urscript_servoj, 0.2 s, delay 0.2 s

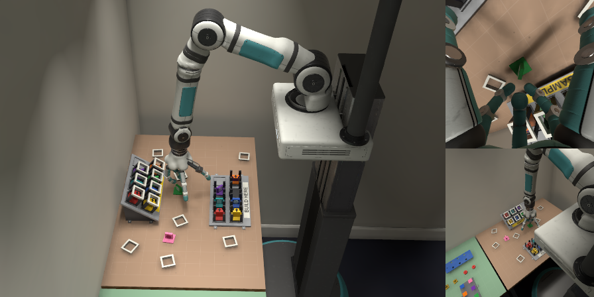R joints 2 61 110 -23 5 20, 506 -26 917, 7 -4 -100, 100 1 7, 87, tips 0 -119 127, 111 -36 129, 9 13 146, 12 -17 93, -16 -5 147. Torso joints 961. Base. Camera 361 1300 2219, -1 -76 -65, -100 0 3
servoj([0.0397, 1.0731, 1.9178, -0.4055, 0.0872, 0.3511])
rq_move(114)
set_thumb([0.000, -0.119, 0.127])
set_index([0.111, -0.036, 0.129])
set_middle([0.009, 0.013, 0.146])
set_ring([0.012, -0.017, 0.093])
set_little([-0.016, -0.005, 0.147])
set_torso([0.961])
set_base([0.000, 0.000, 0.0000])

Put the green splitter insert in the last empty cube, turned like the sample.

servoj([0.0318, 1.0834, 1.9076, -0.5726, 0.0909, 0.5396])
